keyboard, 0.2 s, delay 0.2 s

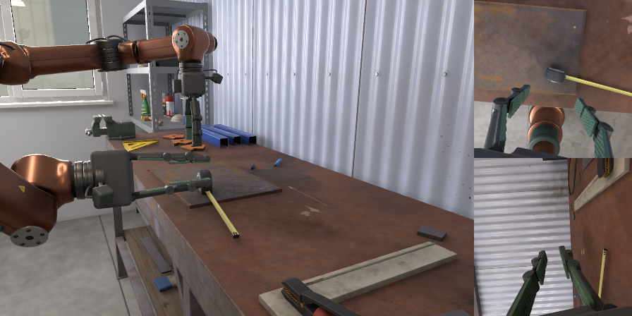R -72 175 629, 94 2 35, 5 98 -20, 30. L -125 178 994, 1 100 -1, 29 -1 -96, 100. Camera 1252, 0 23 97, 100 0 0

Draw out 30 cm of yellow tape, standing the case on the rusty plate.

esc
